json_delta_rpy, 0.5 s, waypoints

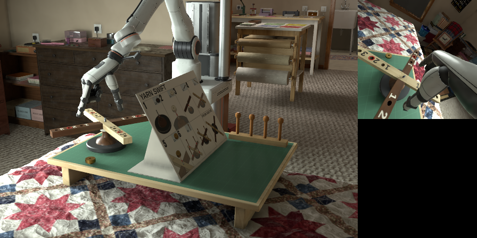R 756 -37 906, 3 2 -100, 84 -54 1, 99, tips 22 -15 175, 22 148 176, 8 61 105, -14 58 93, -30 56 85. Base. Camera 1986 886 1348, -86 -41 -30, -43 90 0

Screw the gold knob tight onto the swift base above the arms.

{"arm": {"position": {"x": 36.4, "y": 13.2, "z": 23.3}, "rotation": {"roll": -0.1, "pitch": -0.2, "yaw": 2.1}, "grip": 0.51, "thumb": {"thumb_x": 0.2, "thumb_y": 22.8, "thumb_z": 1.8}, "index": {"index_x": 0.1, "index_y": -20.7, "index_z": 1.8}, "middle": {"middle_x": 0.4, "middle_y": -0.2, "middle_z": 0.5}, "ring": {"ring_x": 0.0, "ring_y": 0.0, "ring_z": -0.1}, "little": {"little_x": 0.6, "little_y": 0.1, "little_z": 0.2}}}
